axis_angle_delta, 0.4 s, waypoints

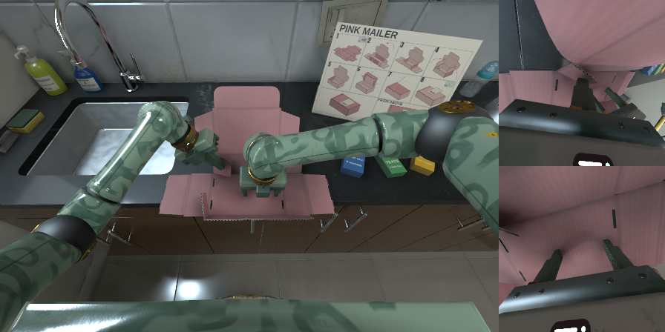R 411 -32 876, 13 0 -99, 0 -100 0, 78. L 479 85 916, 0 -54 -84, 2 -84 54, 0. Base. Head 0 54. Camera 123 0 1406, 58 0 -81, 0 -100 0

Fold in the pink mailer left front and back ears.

right position: 0.0 -0.2 -0.9; gripper: 7.8
left position: 0.9 -1.0 -0.9; rotation: -0.55 -0.78 0.29 0.1; gripper: 0.0
base: 0.0 0.0 0.0
head: -0.1 0.0
